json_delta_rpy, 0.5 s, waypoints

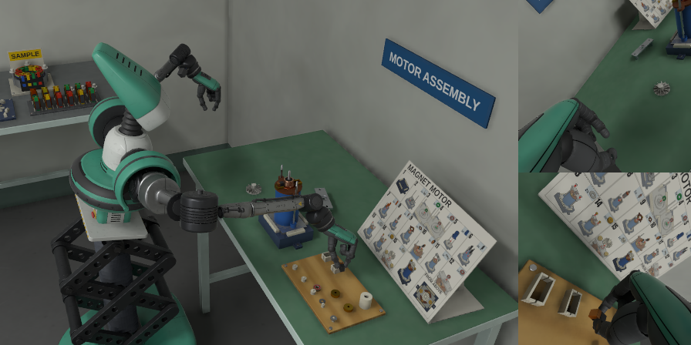R 544 -573 67, -10 -34 -94, 96 -27 -1, 2, tips 15 34 124, 16 57 125, 7 45 63, -10 41 56, -22 42 51. L 410 183 248, -1 0 -100, -91 41 1, 8, tips 15 -31 124, 15 -63 126, 7 -44 74, -10 -40 66, -22 -39 59. Base. Camera -215 -1566 1161, 36 76 -54, 91 -41 3

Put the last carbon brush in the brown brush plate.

{"right": {"position": {"x": -12.8, "y": 20.5, "z": 13.4}, "rotation": {"roll": -1.8, "pitch": 0.2, "yaw": -20.7}, "grip": 0.00, "thumb": {"thumb_x": 1.5, "thumb_y": 10.7, "thumb_z": -3.1}, "index": {"index_x": 1.6, "index_y": -10.1, "index_z": -3.5}, "middle": {"middle_x": 0.0, "middle_y": 0.1, "middle_z": -0.3}, "ring": {"ring_x": 0.0, "ring_y": 2.0, "ring_z": -1.0}, "little": {"little_x": 0.7, "little_y": -0.4, "little_z": 0.0}}, "left": {"position": {"x": 0.0, "y": 0.1, "z": 0.0}, "thumb": {"thumb_x": 0.0, "thumb_y": -0.3, "thumb_z": 0.1}, "index": {"index_x": -0.5, "index_y": 0.9, "index_z": -0.6}, "middle": {"middle_x": 0.0, "middle_y": 0.0, "middle_z": -0.1}, "ring": {"ring_x": 0.0, "ring_y": 0.1, "ring_z": 0.0}, "little": {"little_x": 0.4, "little_y": 0.3, "little_z": -0.6}}, "base": {"forward": 0.0, "left": -0.2, "turn_left": 0.0}}
